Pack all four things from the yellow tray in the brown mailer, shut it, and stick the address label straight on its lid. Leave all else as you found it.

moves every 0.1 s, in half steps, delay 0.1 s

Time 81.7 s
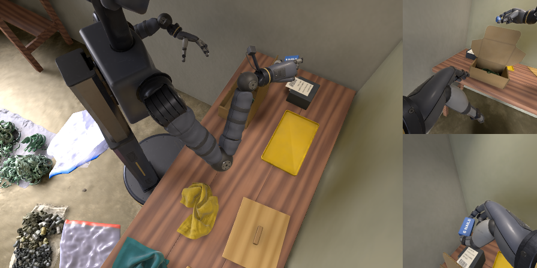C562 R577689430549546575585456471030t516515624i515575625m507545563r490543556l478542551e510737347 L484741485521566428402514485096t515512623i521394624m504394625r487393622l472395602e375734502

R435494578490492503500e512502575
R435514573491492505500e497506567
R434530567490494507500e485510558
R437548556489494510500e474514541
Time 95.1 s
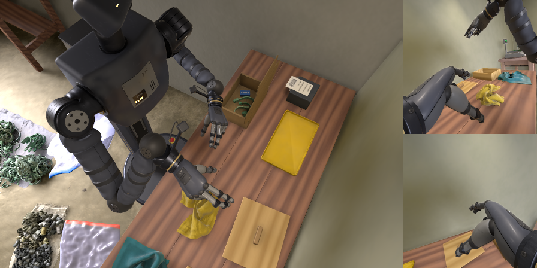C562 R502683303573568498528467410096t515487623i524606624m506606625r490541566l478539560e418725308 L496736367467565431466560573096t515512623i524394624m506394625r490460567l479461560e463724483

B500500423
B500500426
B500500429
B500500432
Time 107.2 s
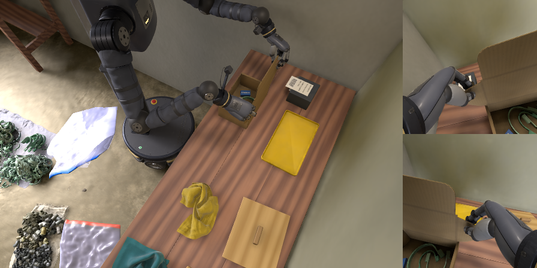C562 R541728398542586530577485438000t515539624i524552625m506552625r490539563l479539557e430726385 L577728457499592462409516539000t515460624i525448625m506446625r490460562l479460555e499709539

Rr500500497
Rr500501497l500500498 Lr500500497l500500498
hold
R498500501500506500500r500501498l500500498 L498500501500494500500r500499498l500499498
R496500505500514500500 L495500503498488501500
R491500509500522500500 L488500504495480503500e488514507
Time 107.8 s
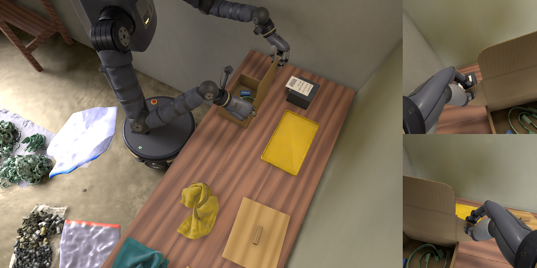C562 R541728398542586530576485436000t515539624i524551626m506552625r490540558l479540553e430727386 L577728457500592462409516538000t515460624i525448625m506446625r491460558l479460552e499709539

R489500513500530500500r500501499l500501499 L485500506492470502500t503481492r499499499l500499499e486514512
R487500514502534499500 L485500506492466502500e484518508
R488500515502536499500 L482502505492466502500e483518502
R491502516500536500500m499489495r499501499l500501499 L480500501492466502500t504480492i497508497r500499499e485516501
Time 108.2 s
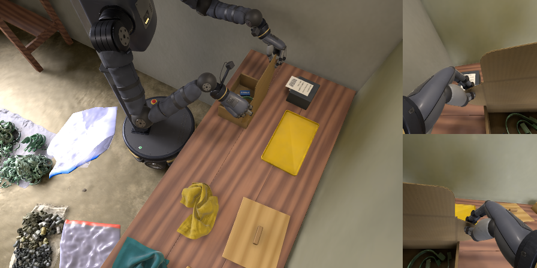C562 R539728399548585521561485422000t514539624i523551625m506553625r490541557l479541552e431731394 L575728458507590458403515518000t514460624i524449625m507446625r490459557l478458551e496713541

R491502518500536500500 L481502499489466501500e485516497
R492502520502536499500 L480502497488466499500e484518491
R494502523504536498500t505517493m499487493r500501499e525506539 L478502496489466501500e485514490
R497502524504534498500e531498524 L477502492489466501500t506481493i498507497m499514493r500499500e488512481
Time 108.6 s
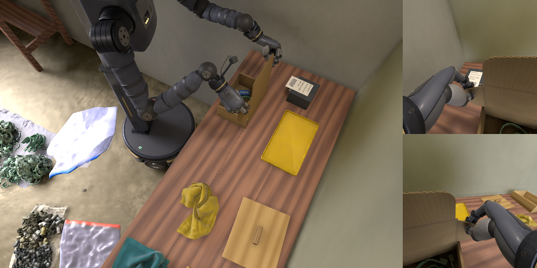C562 R536728401552585507536485408000t513540623i523550625m506555626r490542556l478542551e435734406 L572728459518587455402516490000t513459624i524449625m507444626r490458556l478458551e492716541

R500502525506534499500e535496527 L477500487490466503500e486512469
R502502526509534500500e538498541 L477500483490466507500
R503502528512532501500e538498550 L476500481492468511500i497511495
R505502527515528499500i497488495m501489495 L479502482491472514500
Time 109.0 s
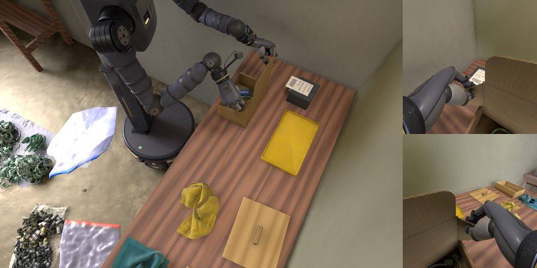C562 R535728405553585495510488401000t514540623i524552626m504553625r490543556l478542551e442734412 L568728459528585455408512463000t515458624i524446626m509446625r490457556l478458551e490719535

R507502526517522498500 L481502481491478514500
R507504526517516498500m501492496 L481502481489484513500m497509496
R507504526516512496500 L481504481488488511500
R502506526510506493500 L479506486489494506500
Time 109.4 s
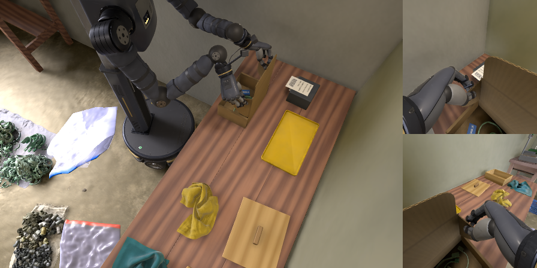C562 R536728409553584495491500400000t517539624i524554626m506550624r490543556l478542551e447733422 L565728456529584455416500446000t517460624i524444626m508448624r490457556l478458551e487720527

R497510524502500490500 L476510492490500498500
R489514526496496488500t499518493m499494497 L474514498491502491500
R484518526493494486500 L469518501491504487500t499481492m499508496
R480524526489494483500 L466524504491506482500
